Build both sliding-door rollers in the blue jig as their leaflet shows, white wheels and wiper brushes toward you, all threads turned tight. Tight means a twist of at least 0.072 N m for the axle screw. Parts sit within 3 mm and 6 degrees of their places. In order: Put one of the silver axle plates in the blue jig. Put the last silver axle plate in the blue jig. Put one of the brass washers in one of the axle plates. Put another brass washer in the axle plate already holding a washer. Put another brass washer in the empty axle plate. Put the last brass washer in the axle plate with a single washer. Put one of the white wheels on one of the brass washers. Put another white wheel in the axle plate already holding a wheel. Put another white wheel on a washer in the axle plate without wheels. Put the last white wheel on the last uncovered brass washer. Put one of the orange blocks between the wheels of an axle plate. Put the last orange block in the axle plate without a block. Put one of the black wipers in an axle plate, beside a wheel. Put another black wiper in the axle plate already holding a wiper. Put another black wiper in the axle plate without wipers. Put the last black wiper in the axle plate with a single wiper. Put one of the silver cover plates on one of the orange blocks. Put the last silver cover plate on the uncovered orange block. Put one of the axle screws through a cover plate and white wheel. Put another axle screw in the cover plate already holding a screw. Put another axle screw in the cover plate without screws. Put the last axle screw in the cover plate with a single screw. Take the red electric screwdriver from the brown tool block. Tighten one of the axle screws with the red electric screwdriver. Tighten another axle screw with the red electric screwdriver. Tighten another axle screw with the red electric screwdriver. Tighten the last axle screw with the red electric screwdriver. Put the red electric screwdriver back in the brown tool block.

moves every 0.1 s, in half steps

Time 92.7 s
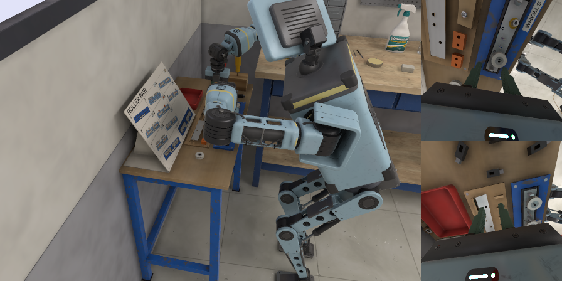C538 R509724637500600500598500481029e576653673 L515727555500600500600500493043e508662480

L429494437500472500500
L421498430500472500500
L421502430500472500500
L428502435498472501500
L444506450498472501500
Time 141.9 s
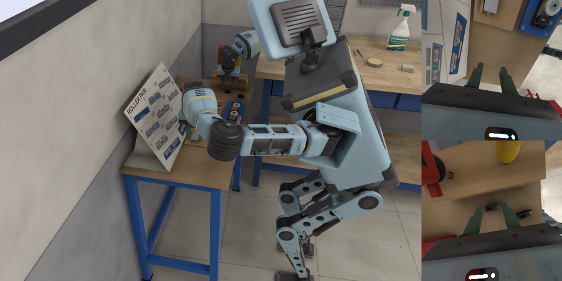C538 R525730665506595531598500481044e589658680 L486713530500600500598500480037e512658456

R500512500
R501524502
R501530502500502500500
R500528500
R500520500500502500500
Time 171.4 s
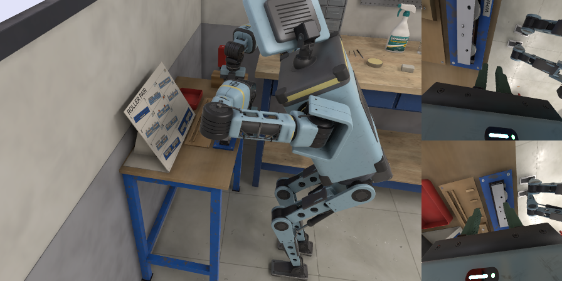C538 R526717628500600501598500481050e576650684 L534723553500600500598500479018e506657480

B512479500
B507487500
hold
hold
hold
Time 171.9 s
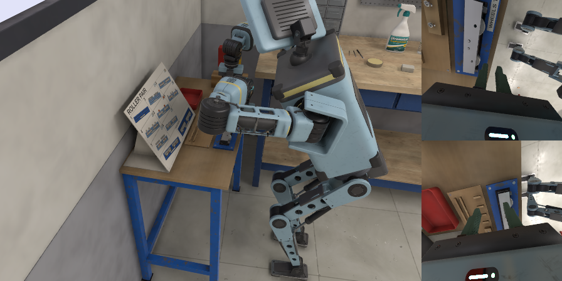C538 R525717633500600501598500481050e574650691 L532723558500600500598500479018e504657487

hold
hold
hold
hold
R494502487500500500468 L493498488
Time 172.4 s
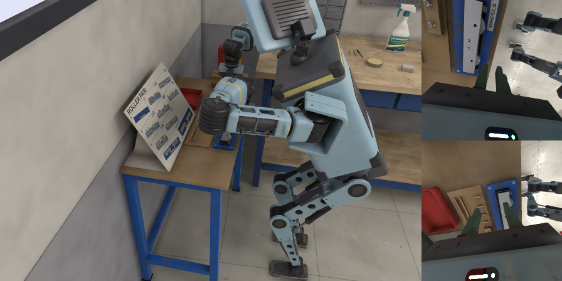C538 R525717633500600501598500481049e574650691 L532723558500600500598500479018e504657487

R486506473 L486498473
R474508452 L477496455
R466512435 L468494441
R459514423e425488442 L460492427
R455514415 L459492423
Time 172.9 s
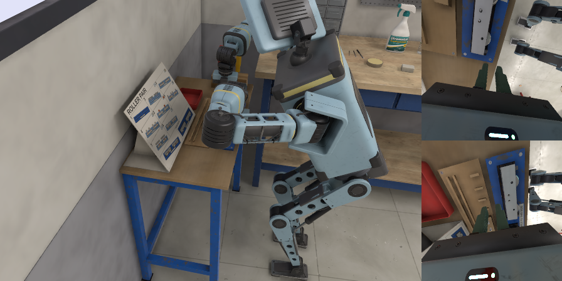C538 R517720617500600502598500481018e560648681 L524721543500600500598500479018e507658470

R454514411 L463494428e532500413
R455516415 L469496443
R458516426 L478502459
R467516439 L485510471
R477516455 L490512485
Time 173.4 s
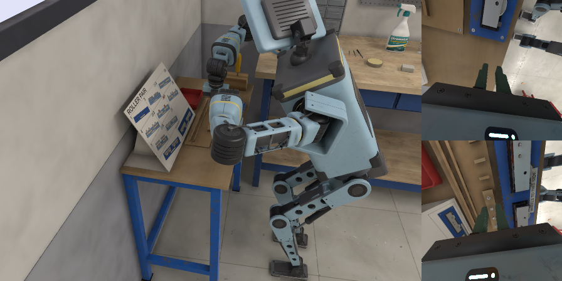C538 R507723598500600502598500481018e543649663 L518722531500600500598500479018e514659454

R485516471 L495510494
R492514486499502498500
R496512495
hold
hold
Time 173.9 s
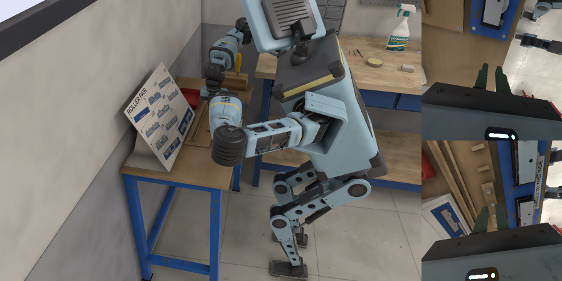C538 R505727594501600501598499480018e540652659 L517723531500600500598500479018e515660453

hold
hold
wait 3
R501512502
R502522503
R503524500
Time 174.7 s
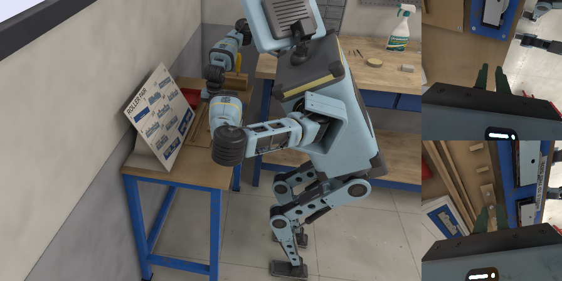C538 R505730594501600501598499480018e540653659 L517723531500600500598500479018e515660453

R500520500
R500516500
R500512500
hold
hold
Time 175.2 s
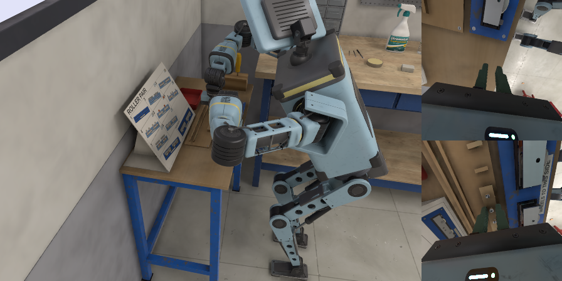C538 R505733594501600501598499480018e539655659 L517723531500600500598500479018e515660453

R500500500500498503482
hold
R498500501500500500500
hold
R500498500
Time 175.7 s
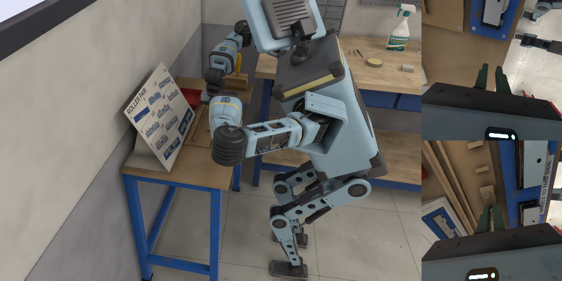C538 R505733594500600501598500481008e539655659 L517723531500600500598500479018e515660453

R500484500e503482498
R503470500e506478501
R508466504e510482510
R517468509e514482514
R537476517e521484527
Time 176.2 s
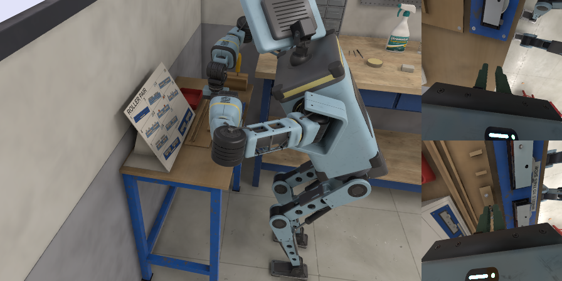C538 R508725596500600501598500481008e542651661 L517723531500600500598500479018e514660453

R556482525e531482539
R572490535
R577496538
R567500533
R553504524
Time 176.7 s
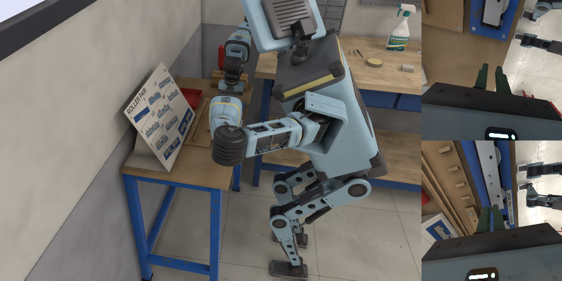C538 R524724604499600501598501481008e551648673 L517723531500600500598500479018e515660453

R537508517
R522510511
R511512504
R504510502
hold
